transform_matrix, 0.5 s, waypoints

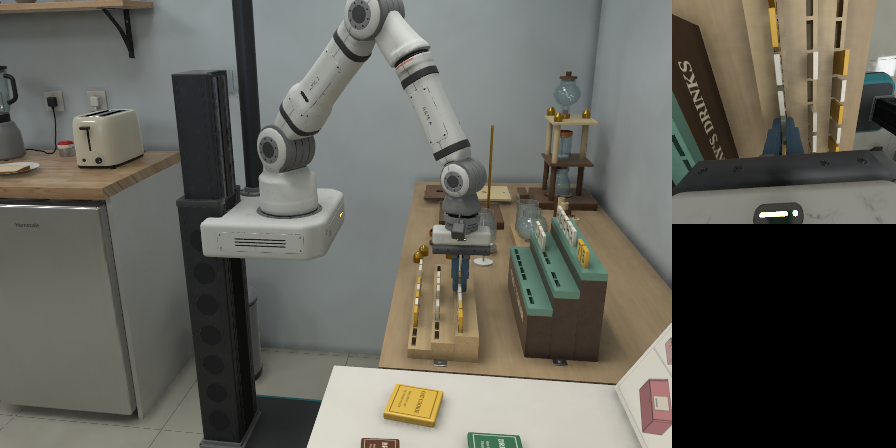R 479 -253 77, 1 0 -100, -100 0 -1, 5. Base. Camera 445 -1396 577, -18 93 -31, 98 18 -3
matrix: 0.002 -1.000 0.005 0.479 -1.000 -0.002 -0.002 -0.253 0.002 -0.005 -1.000 0.077; gripper: 0.005
base: 0.000 0.000 0.000

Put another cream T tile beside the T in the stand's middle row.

matrix: 0.002 -1.000 0.003 0.483 -1.000 -0.002 -0.002 -0.253 0.002 -0.003 -1.000 0.118; gripper: 0.000
